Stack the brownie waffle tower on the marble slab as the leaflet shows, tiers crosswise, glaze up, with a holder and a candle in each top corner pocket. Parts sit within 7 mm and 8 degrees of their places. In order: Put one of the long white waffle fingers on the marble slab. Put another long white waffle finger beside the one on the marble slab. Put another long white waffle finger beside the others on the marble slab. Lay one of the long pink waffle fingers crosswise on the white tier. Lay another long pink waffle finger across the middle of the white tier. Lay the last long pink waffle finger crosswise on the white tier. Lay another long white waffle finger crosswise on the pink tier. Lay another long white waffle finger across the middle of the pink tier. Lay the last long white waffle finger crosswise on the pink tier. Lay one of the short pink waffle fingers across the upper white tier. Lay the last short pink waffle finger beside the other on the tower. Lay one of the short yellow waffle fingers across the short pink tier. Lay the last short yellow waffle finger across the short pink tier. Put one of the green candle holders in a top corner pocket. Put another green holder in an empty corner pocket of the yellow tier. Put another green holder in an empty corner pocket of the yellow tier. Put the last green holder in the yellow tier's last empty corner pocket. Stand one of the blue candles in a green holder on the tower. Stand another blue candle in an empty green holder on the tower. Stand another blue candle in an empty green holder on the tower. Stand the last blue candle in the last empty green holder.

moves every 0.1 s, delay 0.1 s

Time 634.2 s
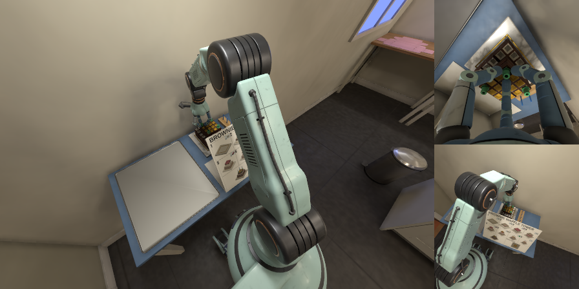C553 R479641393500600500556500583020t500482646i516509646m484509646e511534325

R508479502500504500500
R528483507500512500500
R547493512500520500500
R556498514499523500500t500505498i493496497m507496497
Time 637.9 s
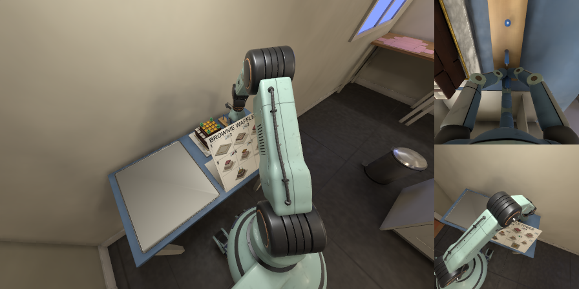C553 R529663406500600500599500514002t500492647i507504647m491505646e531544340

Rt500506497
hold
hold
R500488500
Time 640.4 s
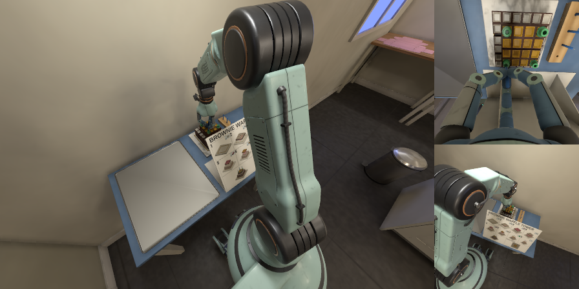C553 R489631380500600500599500516001t500493646i507504647m491505647e518521313

R500503501
R500504500
R500505500
R500505500
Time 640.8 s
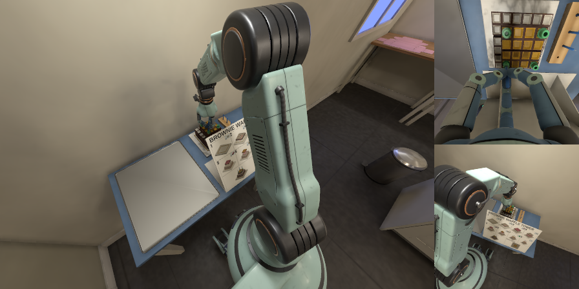C553 R489633380500600500599500516001t500493646i507504647m491505647e518522313

R500505500
R500505499t500505497i491496494m509495494
R500505499
hold
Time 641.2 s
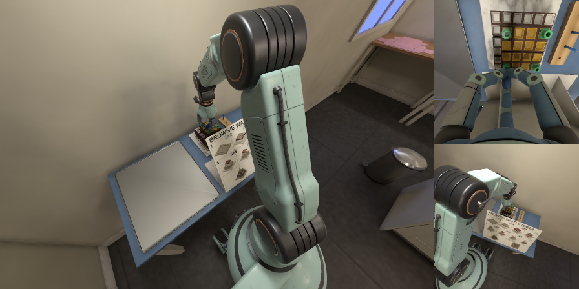C553 R489635380500600500599500516001t500492646i507504647m491505646e517523314

hold
Ri492497496m509496496
hold
Rm508496496
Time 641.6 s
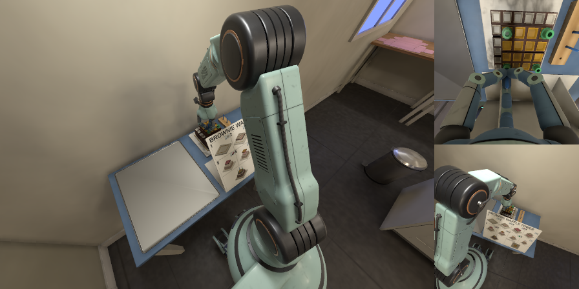C553 R489636380500600500599500516001t500492646i507504646m491505646e517523315

Rt500502499i496498498m504498498
Rt500499500i501500500m500500499
Rt500497500i502501500m498501500
Rt500496500i504502500m496502500
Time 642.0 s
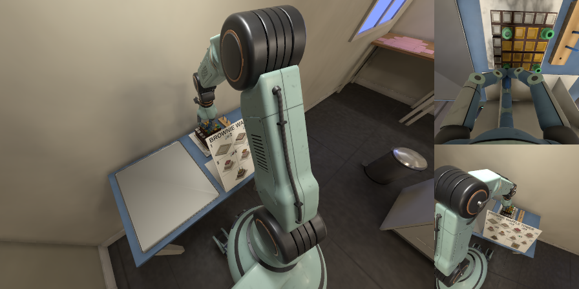C553 R489636380500600500599500516003t500491646i508505647m491505646e517523315

Rt500493500i505503500m494503500
Rt500495500m496502500
Rm499501500
hold
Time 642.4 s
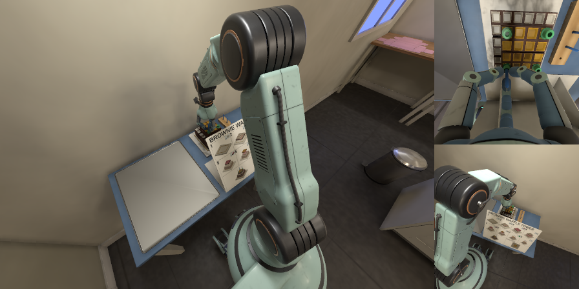C553 R489636380500600500599500516014t500485646i512507647m486508646e517523315

hold
hold
R500489500
R500476500
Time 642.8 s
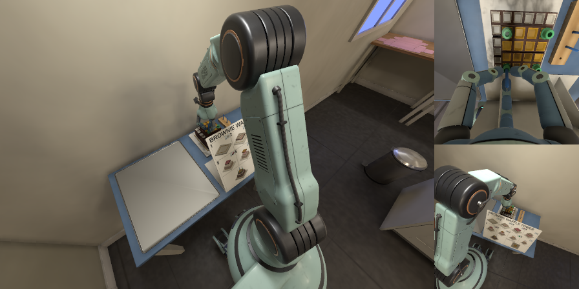C553 R489636380500600500599500516015t500484646i514508647m486508646e517523315

R500466500
R502465502
R512477513
R524493524
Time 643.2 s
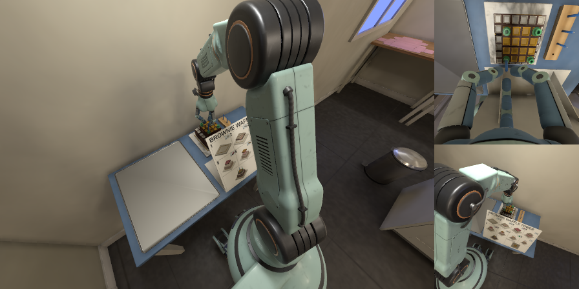C553 R490622381500600500599500516015t500484646i514508647m486508646e520519310

R534500534
R539501539
R541504540
R540510539500499500500
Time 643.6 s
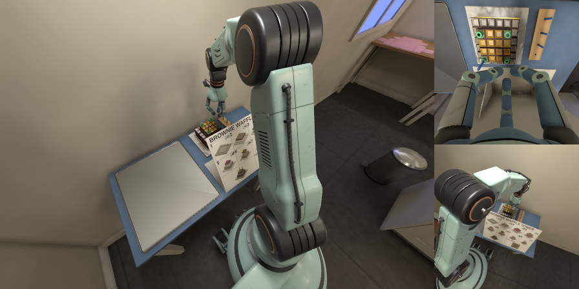C553 R503621394500600500599500516015t500484646i514508647m486508646e524523317

R536522535
R531535531
R522546522
R513550514501499500500
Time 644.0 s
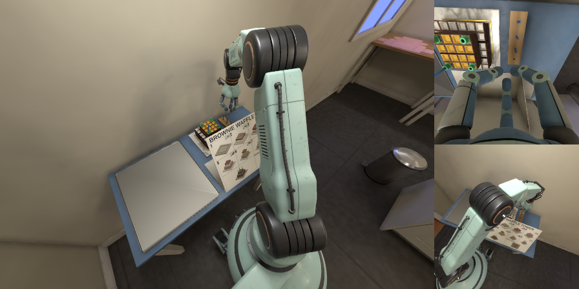C553 R519630410500600499599501516015t500484646i514508647m486508646e529533331

R506544507
R502533502
R500517500
hold
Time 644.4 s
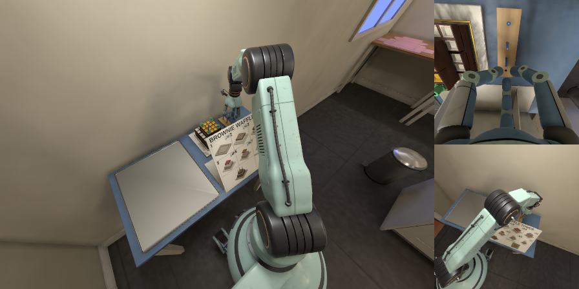C553 R523648414500600499598501517015t500484646i514508647m487508646e530543339

R500500499
hold
R500501500
R500505500
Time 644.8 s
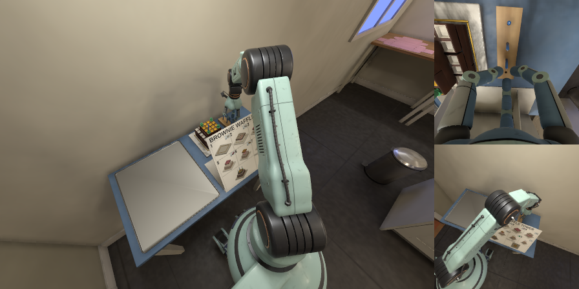C553 R523650414500600500598500517015t500484646i514508647m487508646e529543339

R500510500
R499517500
R499521500
R500521500
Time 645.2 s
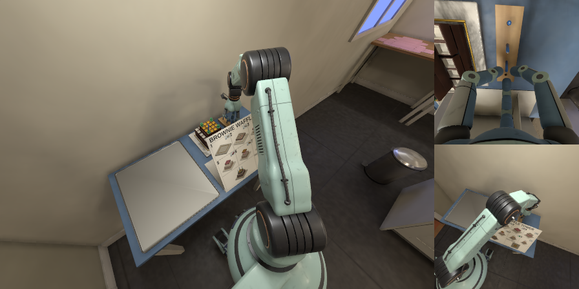C553 R523654414500600500599500517015t500484646i514508647m487508646e529545341

R500518500
R500513500
R500508500
R500504500
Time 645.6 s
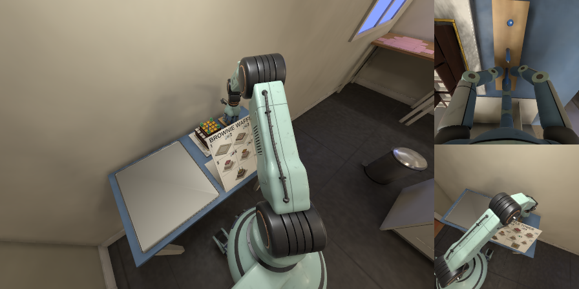C553 R523662414500600500599500517015t500484646i514508647m487508646e529549343

hold
hold
Rt500505500i496497500m503498500
hold
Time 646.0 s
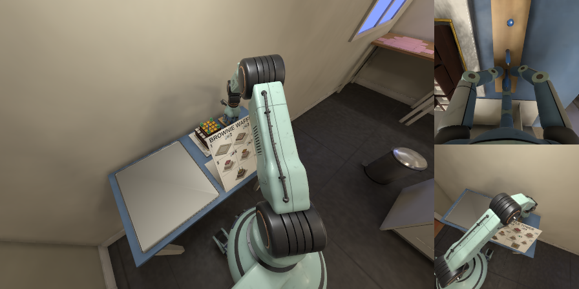C553 R523663414500600500599500517015t500485646i514508647m487508646e529550343

Rt500505500i495497500m504498500
Rt500505500i495497499m504498500
Rt500504500i495497499m504498500
Rt500505500i495497500m504497500
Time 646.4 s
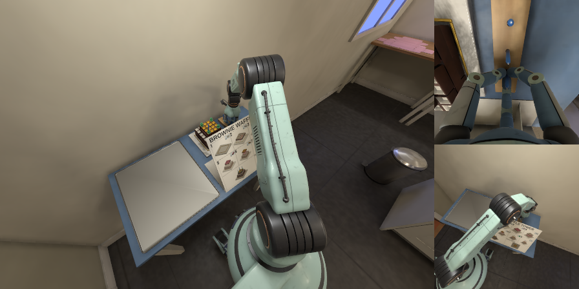C553 R523663414500600500599500517004t500491647i508505647m490506647e529549343

Rt500502499i496498498m503498498
Rt500505496i492496494m508495494
Rt500506496i491495494
Ri492496495m508496495
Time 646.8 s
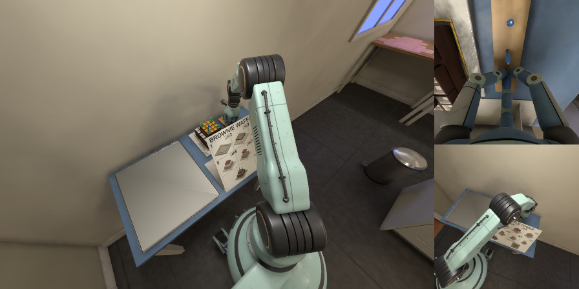C553 R523663414500600500599500517002t500492646i507504646m491505646e529549343

Ri493496496
hold
hold
R500486500500499500500
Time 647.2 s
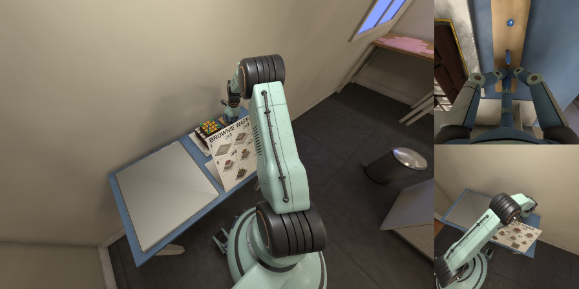C553 R523663414500600500599500517001t500492646i507504646m491505646e529549343

R498471500500497500500
R491457496500490500500
R482449491500483500500
R470452486500479500500
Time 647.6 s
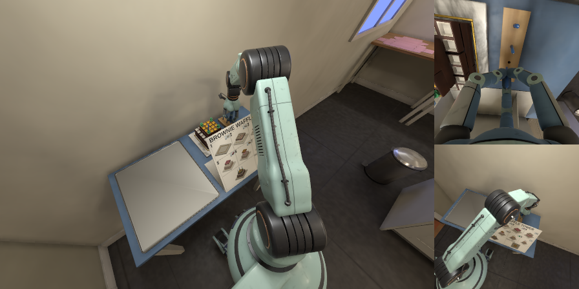C553 R520648413500600500596500528001t500492646i507504646m491505646e528543339

R461459481499479500500
R453467478499479500500
R449475476499479500500
R447485475499479500500
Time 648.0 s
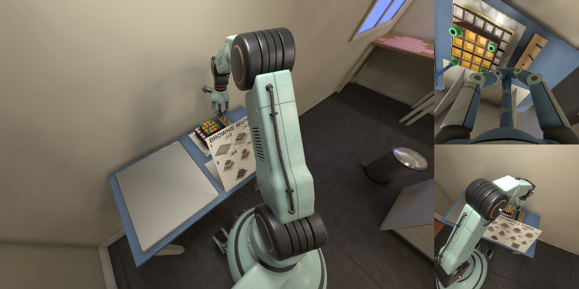C553 R502632404500600500582500557001t500492646i507504646m491505646e522533328

R447493475499480500500
R457502481500484501500
R471507488500489501500
R486505494499494500500
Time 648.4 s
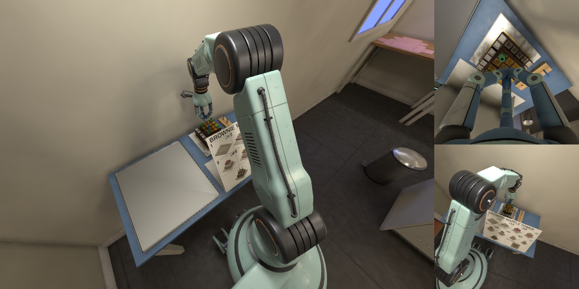C553 R482630394500600500564500577001t500492646i507504646m491505646e514530322

R496502499
R500501500500500501500
hold
hold
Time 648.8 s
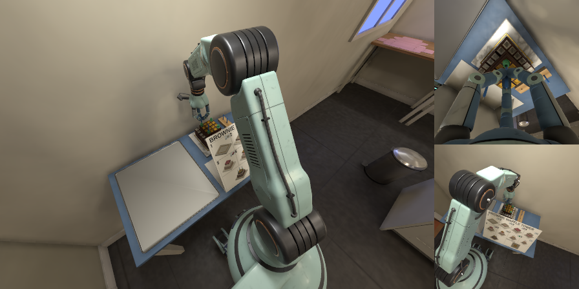C553 R479631393500600500561500579001t500492646i507504646m491505646e513531322

hold
R499501500
R499502499
R500503499
R500503500
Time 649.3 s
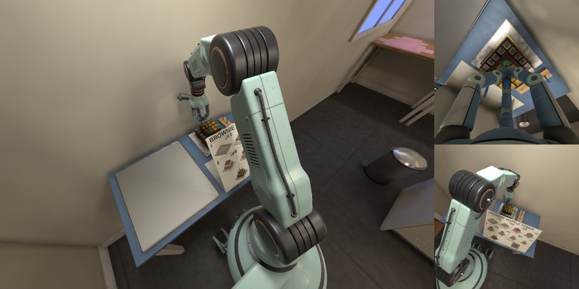C553 R479631393500600500561501579001t500492646i507504646m491505646e513531322

R500504500
R500504500
R500505500
R500505500t500506497i493497496m507495496
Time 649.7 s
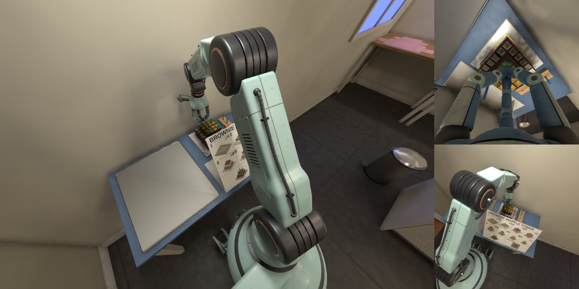C553 R479633393500600500561501579001t500492646i507504646m491505646e512531323

R500506500
R500506500
hold
R500501500
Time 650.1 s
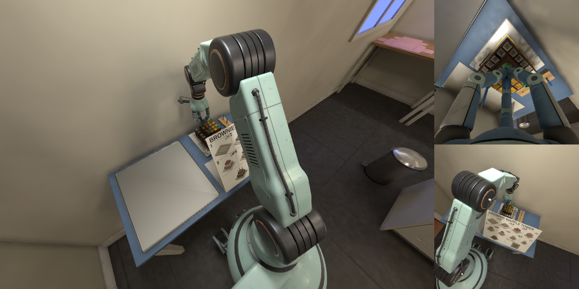C553 R479636393500600499561501579001t500492646i507504646m491505646e512532323

hold
hold
Rt500504498i495498498m505497498
Rt500501499i499499499m501499499
Rt500498500i501501500m499501500
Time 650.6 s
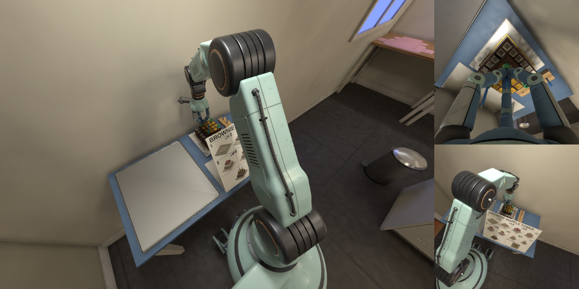C553 R479636393500600500561501579002t500492646i507504646m491505646e512532324

Rt500496500i503502500m497502500
Rt500494500i505503500m495503500
Rt500494500i506503500m495503500
Ri504502500m498501500
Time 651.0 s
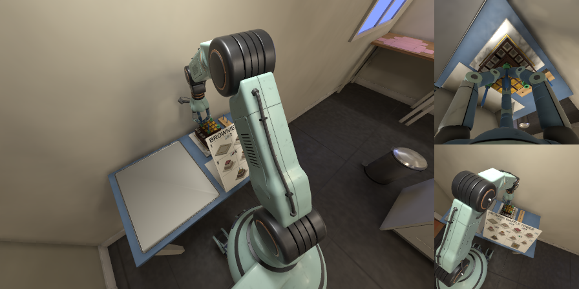C553 R479636393500600500561501579011t500487646i511506646m487507646e512532323

hold
hold
hold
R500488500
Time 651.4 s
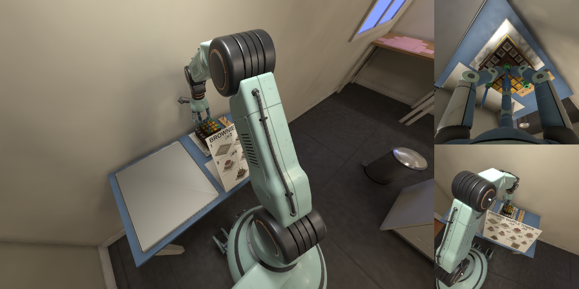C553 R479636393500600500561501579016t500484646i514508646m486508646e512532324

R500476500
R500467500
R502465502500498500500
R513477510500491500500
